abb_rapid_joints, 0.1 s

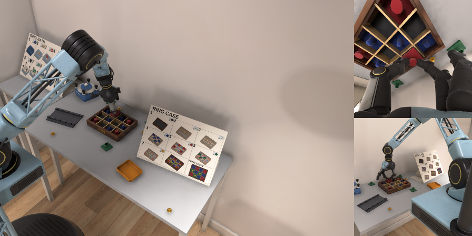R joints 27 48 42 107 -60 40 5, 749 29 880, 17 -7 -98, 67 74 7, 16, tips 0 -21 176, 30 94 176, 0 19 178, -30 95 177. Torso joints 508. Camera -209 -905 1987, 67 35 -65, 54 -83 11
MoveAbsJ [27.2,47.5,42.5,106.9,-60.4,40.2,4.6], vmax, fine, tool0;
g_MoveTo 15.9;
Set_thumb [0.0,-20.5,175.6];
Set_index [30.3,94.1,175.9];
Set_middle [0.0,18.7,177.7];
Set_ring [-30.3,94.7,176.5];
Set_torso [507.7];

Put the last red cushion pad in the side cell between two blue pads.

MoveAbsJ [27.9,48.4,43.3,106.3,-59.0,40.9,3.0], vmax, fine, tool0;
g_MoveTo 1.2;
Set_thumb [0.0,-11.9,172.4];
Set_index [30.3,94.2,175.8];
Set_middle [0.0,6.5,173.1];
Set_ring [-30.3,94.4,176.7];
